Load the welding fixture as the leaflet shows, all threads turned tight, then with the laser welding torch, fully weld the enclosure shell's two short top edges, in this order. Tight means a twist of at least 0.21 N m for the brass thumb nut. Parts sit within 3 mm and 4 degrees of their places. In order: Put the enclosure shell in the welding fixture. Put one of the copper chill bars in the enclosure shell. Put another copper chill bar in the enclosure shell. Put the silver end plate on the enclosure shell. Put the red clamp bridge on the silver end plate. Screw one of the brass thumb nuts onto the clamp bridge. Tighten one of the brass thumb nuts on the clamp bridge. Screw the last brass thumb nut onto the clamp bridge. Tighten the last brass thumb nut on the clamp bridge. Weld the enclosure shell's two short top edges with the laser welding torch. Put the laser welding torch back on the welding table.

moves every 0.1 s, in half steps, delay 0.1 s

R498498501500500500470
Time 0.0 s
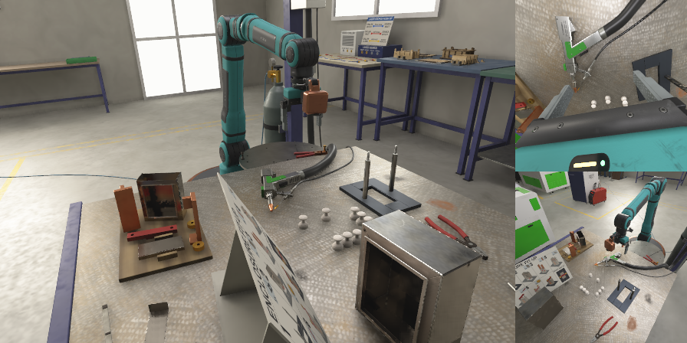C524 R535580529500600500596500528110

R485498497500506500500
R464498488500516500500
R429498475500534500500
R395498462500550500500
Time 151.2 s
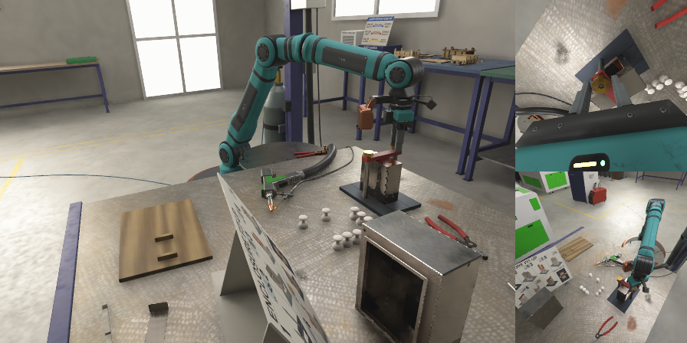C524 R608596511500600500502500400037

R498496501499344498500
R498498501499342498500
R498498501499344498500
R497496503499344498500
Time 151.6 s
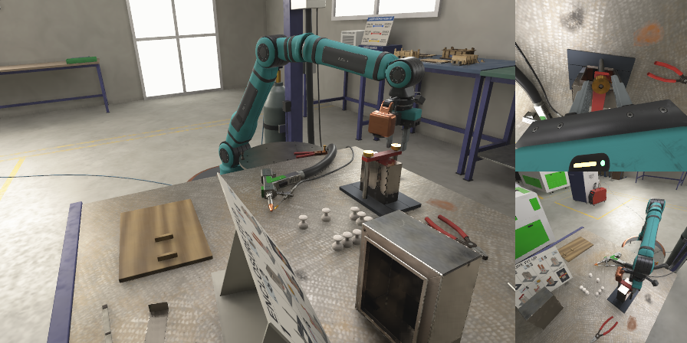C524 R608596511500600501576500435037

R498496501499344498500
R496496501499344498500
R497496500500344500500
R497498500500344500500
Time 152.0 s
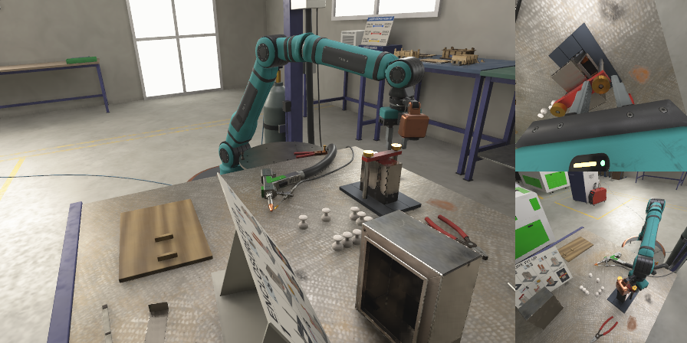C524 R608596511500600500599500512037

R498496501500342500500
R497498503499342498500
R497496503499344498500
R497496503499344498500
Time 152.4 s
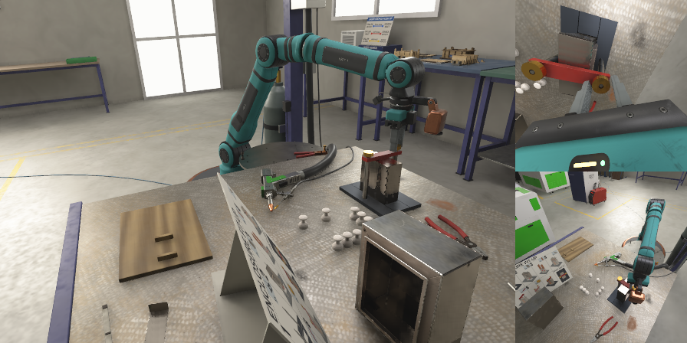C524 R608596511500600500558500582037

R498496501500344500500
R498496501500344500500
R498496501500344500500
R497496500500344500500
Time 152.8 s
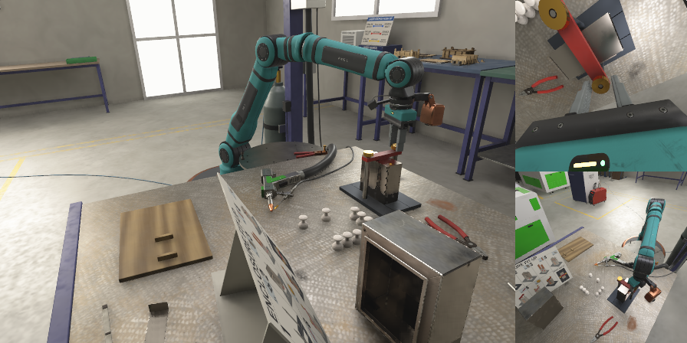C524 R608596511500600500478500598037

R497496500500344500500
R497498500501344502500
R498498501501344502500
R498498501501344502500
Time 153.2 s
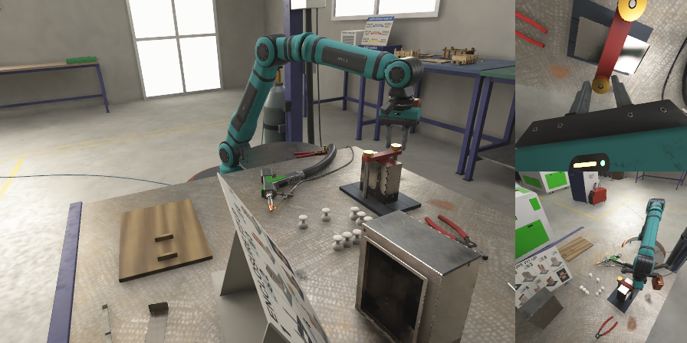C524 R608596511500600500413500550037

R498496501500344500500
R498496501500350500500
R498496501500390500500
R498496501500442500463
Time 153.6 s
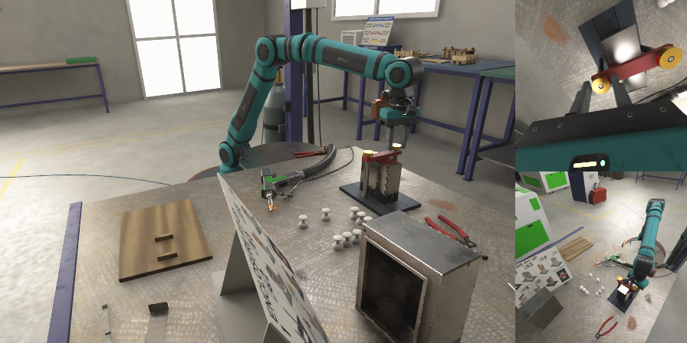C524 R608596511500600500404500471037

R498498501500520500500
R497498503500584500500
R497498503500628500500
R497498503500648500500
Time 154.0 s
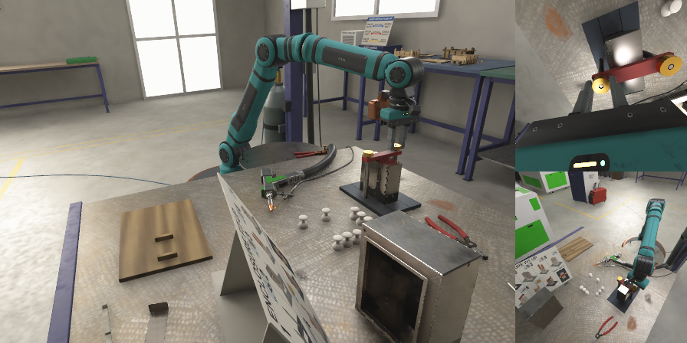C524 R608596511500600500403500477029

R497498503500654500500
R497498503500656500500
R497498503500656500500
R497498503500656500500
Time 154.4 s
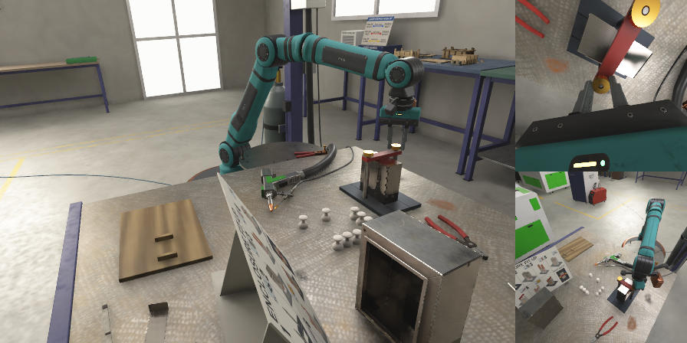C524 R608596511500600500416500555029

R498498501500658500500
R498498501500658500500
R498498501500658500500
R498498501500656500500
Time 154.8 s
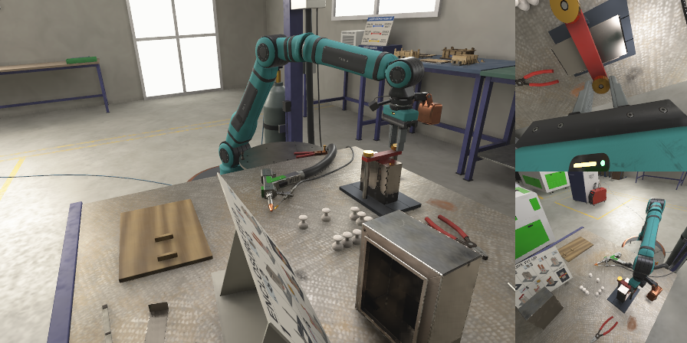C524 R608596511500600500485500599029

R498498501500656500500
R498498501500656500500
R498498501500656500500
R498498501500656500500
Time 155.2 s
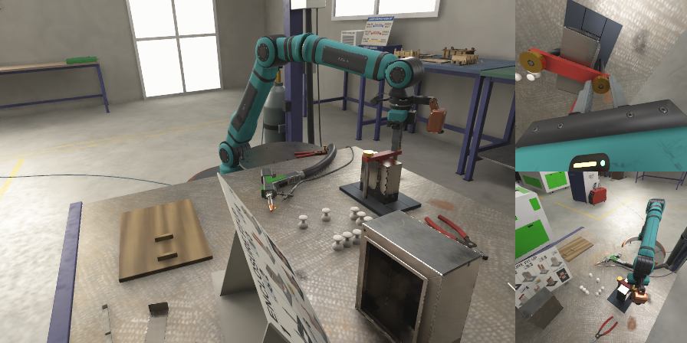C524 R608596511500600500563500578029

R498498501500656500500
R498498501500656500500
R498498501500656500500
R498498501500656500500
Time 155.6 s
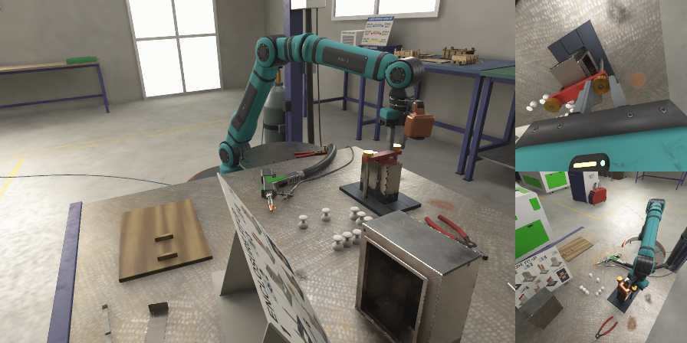C524 R608596511500600500600500506029

R498498501500656500500
R498498501500656500500
R498498501500656500500
R498498501500658500500
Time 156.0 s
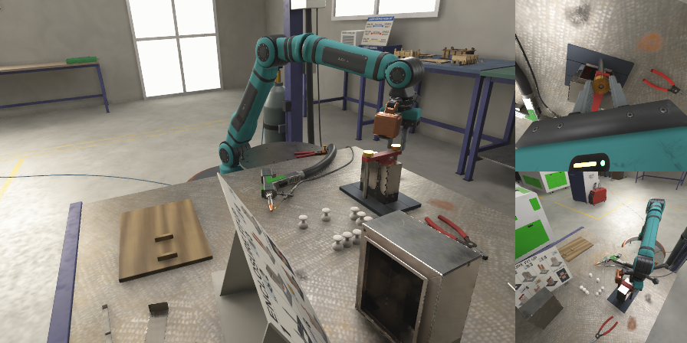C524 R608597511500600500564500423029

R497498503500658500500
R497498503500656500500
R497498503500656500500
R497498503500648500500
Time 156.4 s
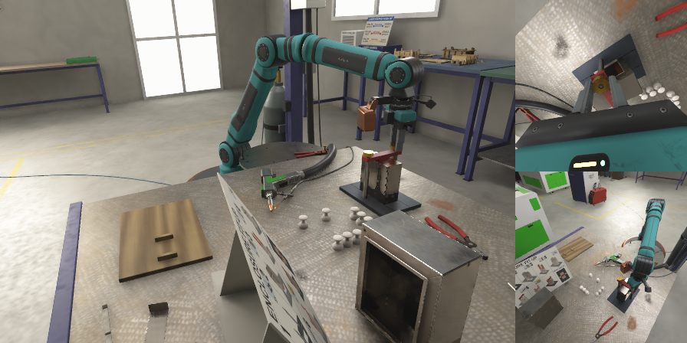C524 R608597511500600500486500401029

R497498503500610500500
R497498503500566500500
hold
hold
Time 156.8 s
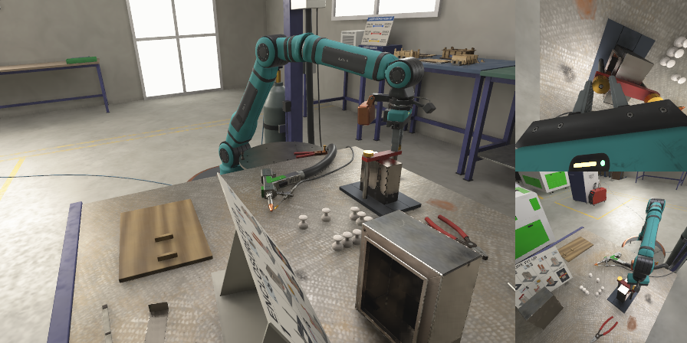C524 R608597511500600500443500418029

hold
hold
R498496501500500500500
hold
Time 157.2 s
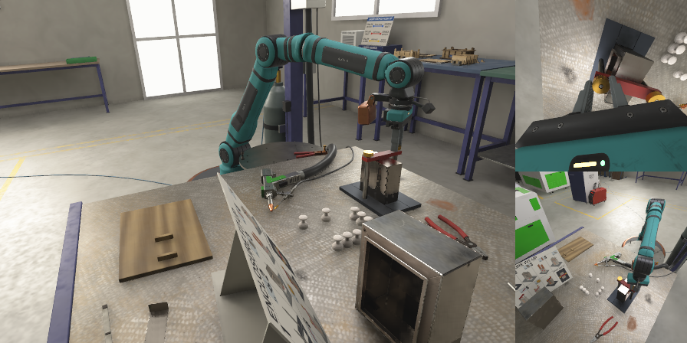C524 R608597511500600500441500420029

hold
hold
R497498503500456500510
R497498503500416500508
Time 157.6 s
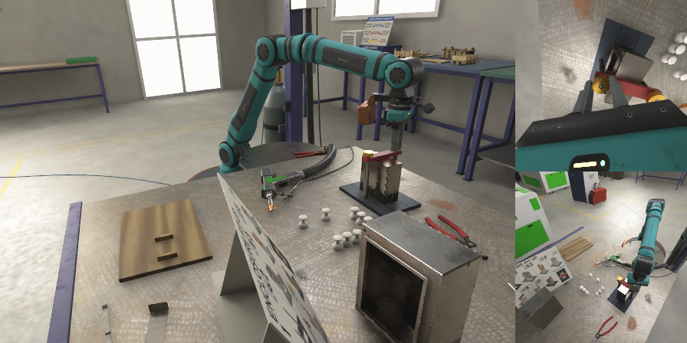C524 R608597511500600500443500418036

R497498503500376500500
R497496500500360500500
R497496500500352500500
R498496501500348500500
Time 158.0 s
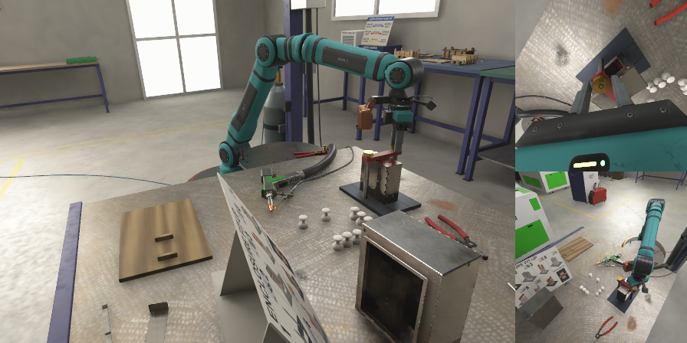C524 R608597511500600500498500400037

R497496503499348498500
R497496503499348498500
R497496503499348498500
R498496501499348498500
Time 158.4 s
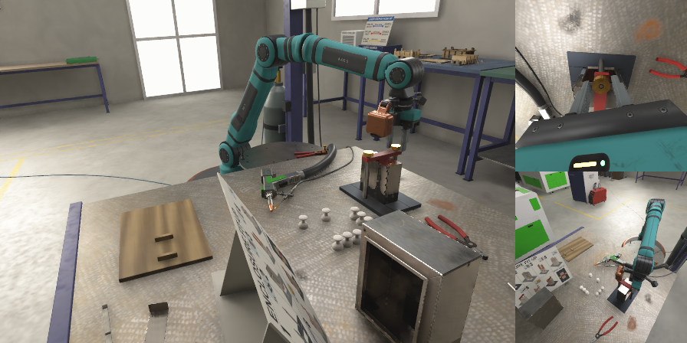C524 R608597511500600501571500429037

R498498501499346498500
R498498501499346498500
R498498501500346500500
R498496501500348500500
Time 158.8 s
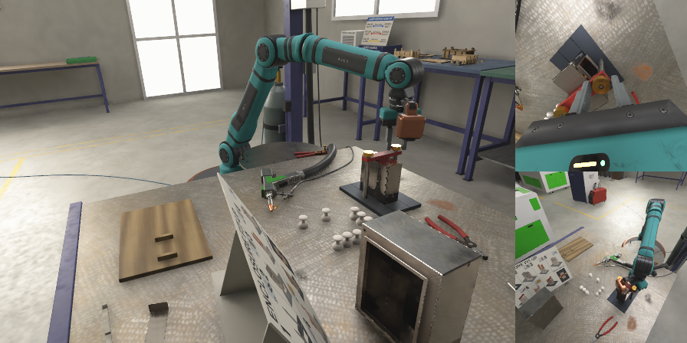C524 R608597511500600500600500503037

R498496501500348500500
R496496501499348498500
R496496501499348498500
R496496501499348498500
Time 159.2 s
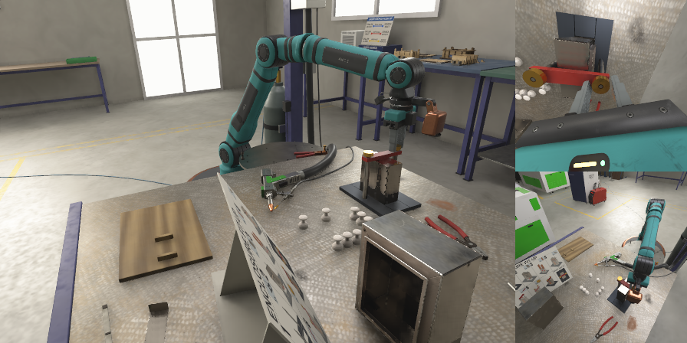C524 R608597511500600500566500575037

R498496501500348500500
R498496501500350500500
R498496501500384500500
R498498501500430500463
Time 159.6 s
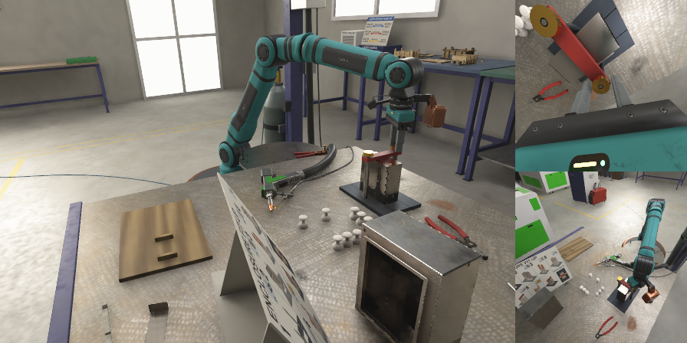C524 R608597511500600500484500599037

R498498501502502499500
R498498501502564499500
R498498501502610499500
R498498501500632500500
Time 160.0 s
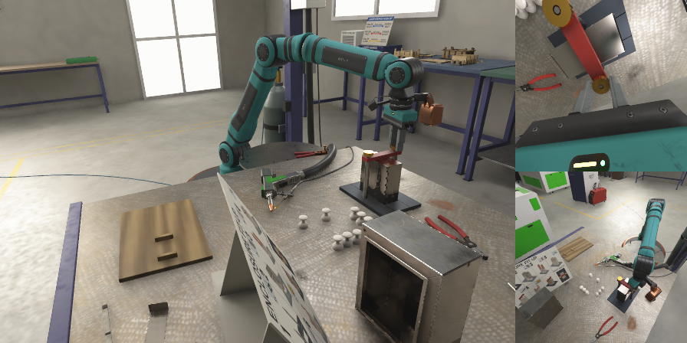C524 R608597511500600500490500600029

R498498501500640500500
R498498501500640500500
R498498501500640500500
R498498501500642500500
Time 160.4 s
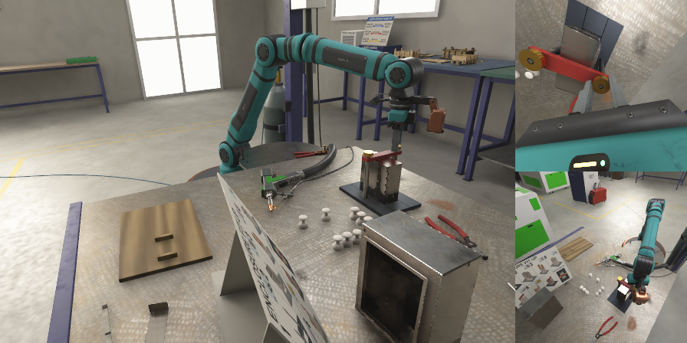C524 R608597511500600500559500580029

R498498501500642500500
R497498500500642500500
R497498500500642500500
R497498500500642500500
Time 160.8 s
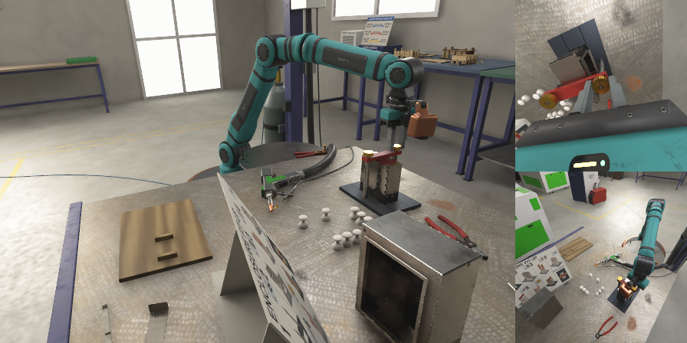C524 R608597511500600500598500518029

R497498500500642500500
R497498500500640500500
R497498500500642500500
R497498500500640500500
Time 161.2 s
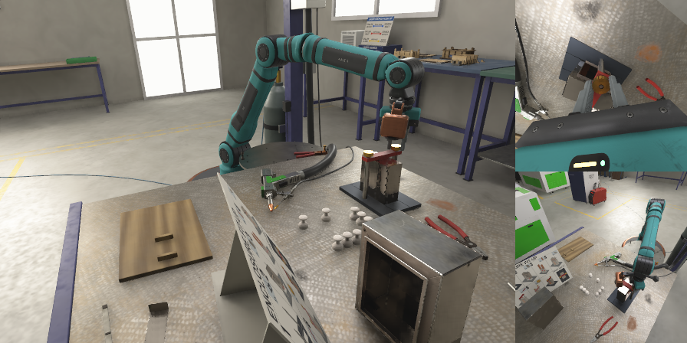C524 R608597511500600500579500439030

R498498501500610500500
R500498503500568500500
hold
hold
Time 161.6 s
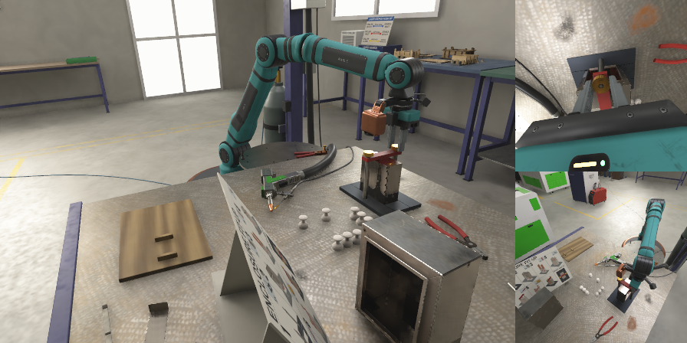C524 R608597511500600500544500410030

hold
hold
R498498501500536500500
R498498501500564500500
